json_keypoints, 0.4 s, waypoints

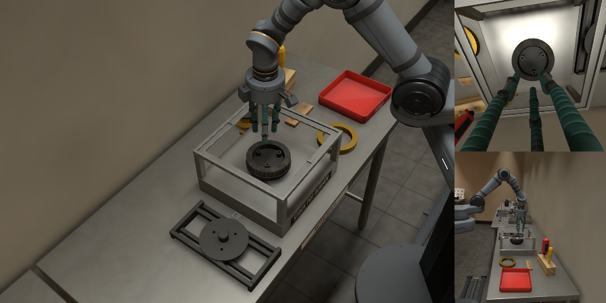R 541 -146 188, 2 0 -100, 8 100 0, 45. Base. Camera 609 791 1087, 3 -69 -72, -100 3 -7
{"arm": {"points": [538.9, -145.5, 308.0, 538.5, -178.3, 188.1, 543.4, -113.4, 188.0]}, "base": [0.0, 0.0, 0.000]}

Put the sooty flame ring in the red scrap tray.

{"arm": {"points": [520.9, -180.6, 270.7, 516.6, -214.1, 151.0, 527.3, -149.8, 150.4]}}
